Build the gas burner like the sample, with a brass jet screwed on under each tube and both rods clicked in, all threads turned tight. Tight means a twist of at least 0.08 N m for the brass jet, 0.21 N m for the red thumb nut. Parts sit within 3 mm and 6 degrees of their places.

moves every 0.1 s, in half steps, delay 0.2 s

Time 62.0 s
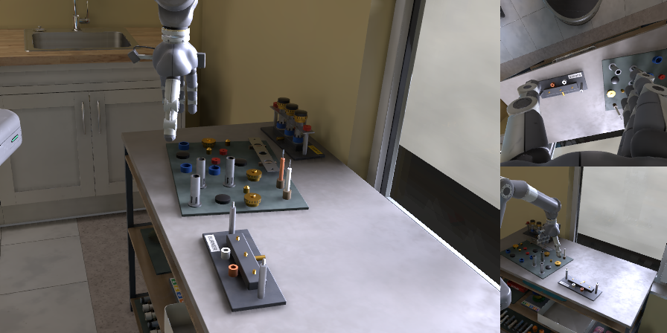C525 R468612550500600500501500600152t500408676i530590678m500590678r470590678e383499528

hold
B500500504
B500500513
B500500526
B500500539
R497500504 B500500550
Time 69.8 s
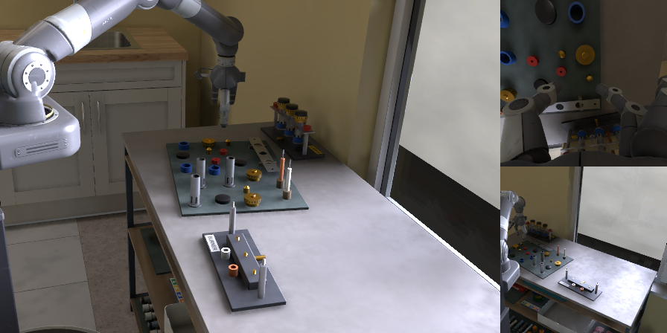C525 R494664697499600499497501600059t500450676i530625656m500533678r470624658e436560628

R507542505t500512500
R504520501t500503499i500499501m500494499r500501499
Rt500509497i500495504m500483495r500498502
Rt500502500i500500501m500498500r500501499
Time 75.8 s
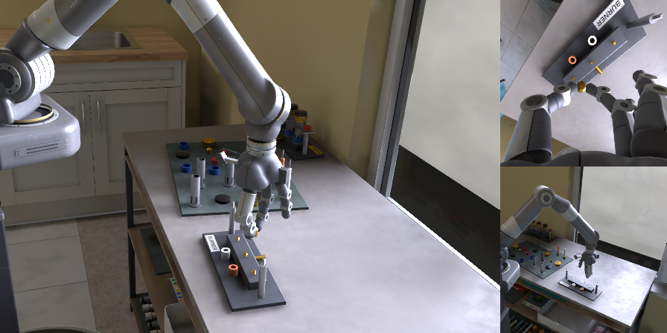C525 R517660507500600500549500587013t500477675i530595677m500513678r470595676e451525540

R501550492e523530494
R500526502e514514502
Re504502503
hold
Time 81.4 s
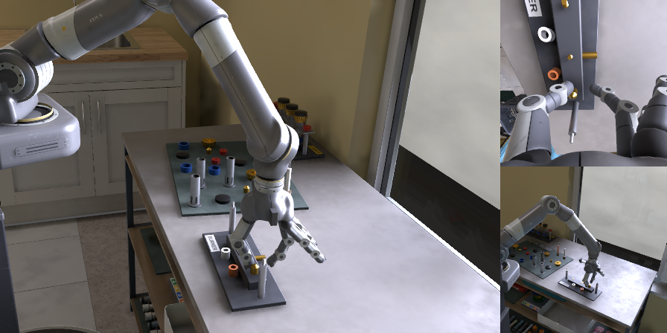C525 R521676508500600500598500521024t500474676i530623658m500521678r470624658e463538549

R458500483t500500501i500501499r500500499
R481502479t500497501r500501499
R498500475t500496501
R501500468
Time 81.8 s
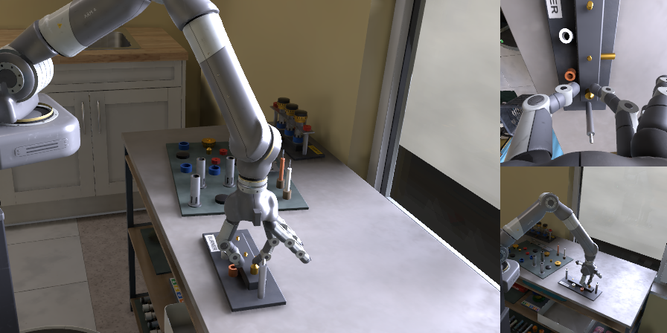C525 R514676506500600500598499521020t500479675i530624658m500522678r470623658e460534546

R497500459m500497499
R492502462
R492502474m500487497
R512502490m500485496
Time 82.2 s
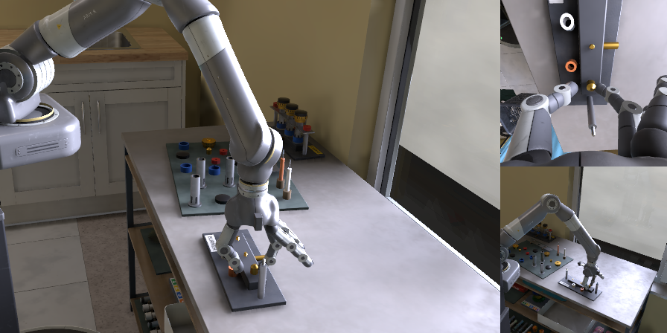C525 R514676499501600500598499521031t500477676i530624657m500532680r470625657e460535543

R535500500m500485496
R545500507m500491497
R539500510m500501500
R519500517m500505501
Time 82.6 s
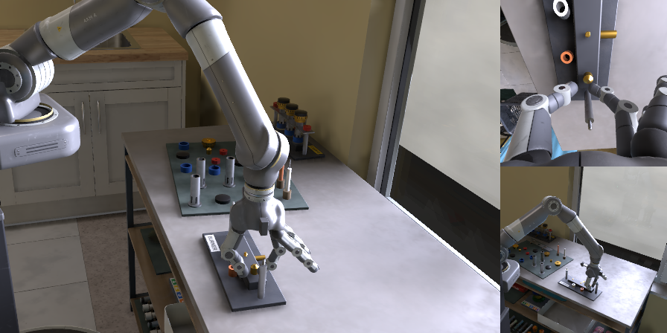C525 R520676498500600500598500521016t500477676i530624657m500516676r470625657e463539542

R504500525m500505502
R500500536m500503501
R505502545
R511502546t500505499
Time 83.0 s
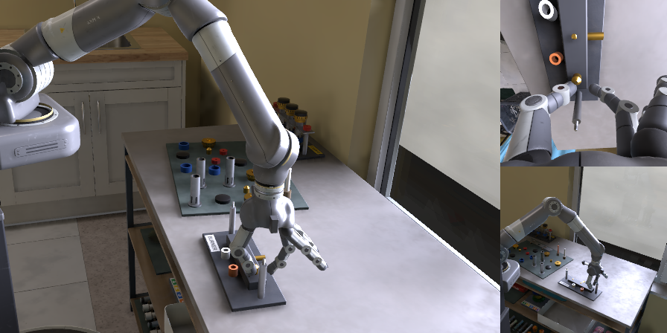C525 R522675501500600499598500521026t500472677i530624657m500521678r470625657e463539545

R510502536t500510498
R491502519t500513497
R464500500t500513497
R453498488
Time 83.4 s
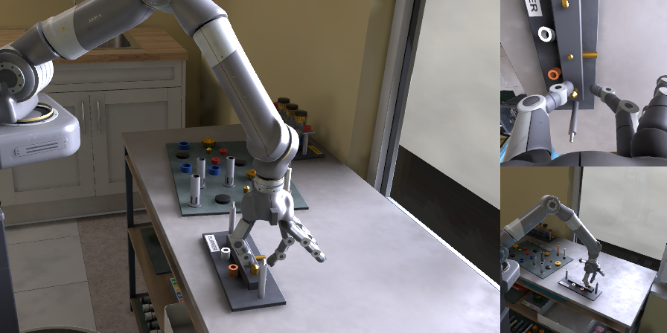C525 R521676508500600500598500521024t500474677i530624657m500521678r470625657e462538548

R458500483t500501500
R479500478t500497501
R498500475
R501500468m500499500
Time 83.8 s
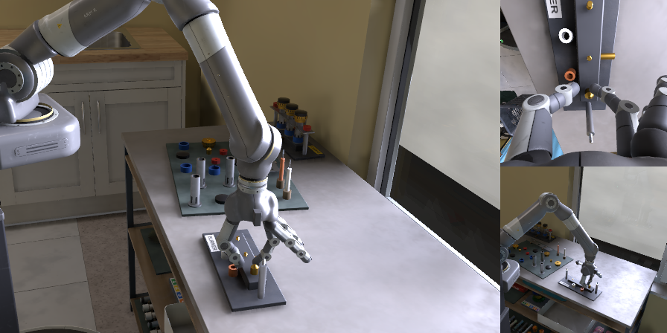C525 R514676506500600500598499521020t500479675i530624657m500522678r470625657e460534546

R497500459t500498500
R492502460m500493499e504508488
R492502472m500488498
R512502490m500485497
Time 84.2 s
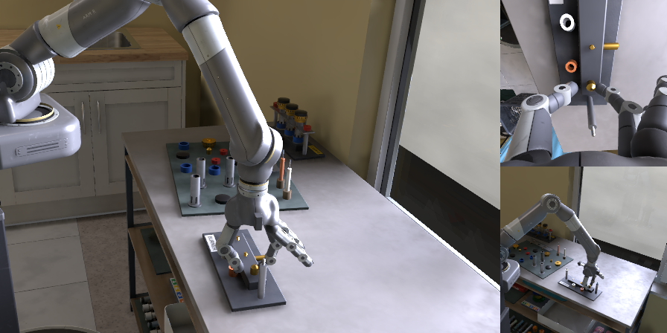C525 R514676499501600500598499521032t500477676i530624657m500532680r470625657e460535543

R531500499m500485496
R528500503m500490497
Rm500500499
Rm500505501
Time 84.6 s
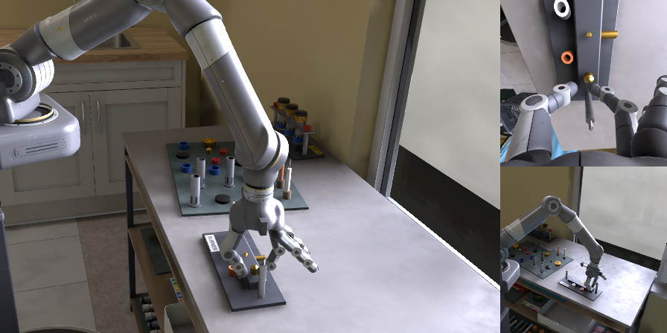C525 R518676498500600500598500521017t500476676i530624657m500516677r470625657e462538542

hold
R500500502
R499502518
R497504532500494500500
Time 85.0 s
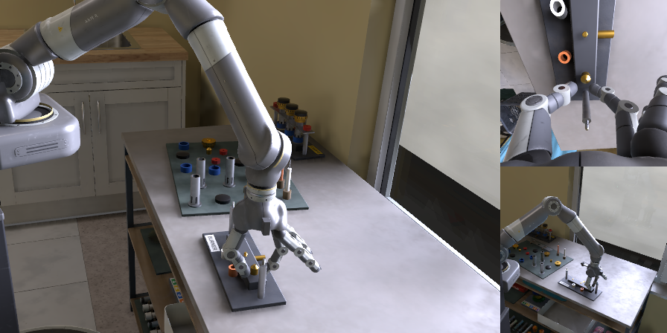C525 R518676498500600500598500521021t500476676i530624657m500520678r470625657e462538543

R498502526500460500500
R498502510500424500500
R500500498500408500500
R500498498500406500500
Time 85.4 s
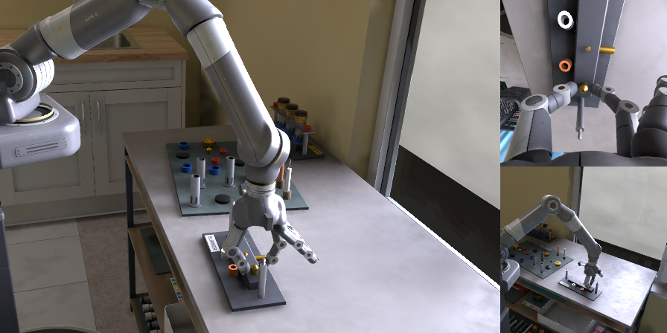C525 R518676503500600500587500549021t500476676i530624657m500521678r470625657e461536541

R500498500500406500500
R500500500500414500500
R500500498500448500500
R500500500500482500500
